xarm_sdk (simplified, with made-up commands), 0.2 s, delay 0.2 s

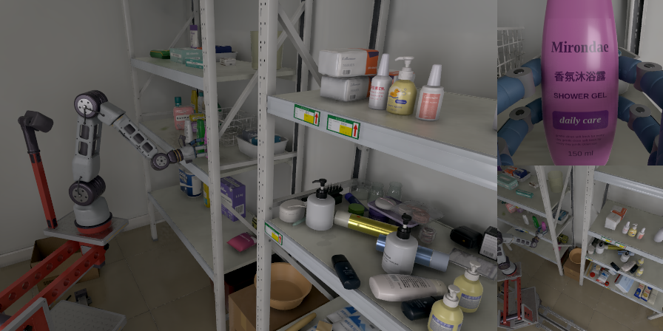R 566 -536 99, 74 -66 15, -66 -75 1, 48, tips 18 -32 146, 18 32 146, -18 32 146, -18 -33 146. Base. Camera -880 -1151 627, 89 26 -38, 28 -96 0
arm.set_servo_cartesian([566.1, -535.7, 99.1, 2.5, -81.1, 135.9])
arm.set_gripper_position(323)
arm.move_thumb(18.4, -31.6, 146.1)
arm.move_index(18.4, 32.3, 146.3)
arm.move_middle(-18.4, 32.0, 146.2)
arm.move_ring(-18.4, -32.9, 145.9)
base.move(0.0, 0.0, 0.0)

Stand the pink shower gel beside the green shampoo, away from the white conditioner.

arm.set_servo_cartesian([582.6, -543.2, 76.1, 5.0, -78.0, 132.9])
arm.set_gripper_position(222)
arm.move_thumb(18.4, -8.7, 139.4)
arm.move_index(18.4, -1.2, 134.6)
arm.move_middle(-18.4, -0.6, 134.5)
arm.move_ring(-18.4, -0.6, 135.5)
base.move(0.0, -0.1, 0.0)
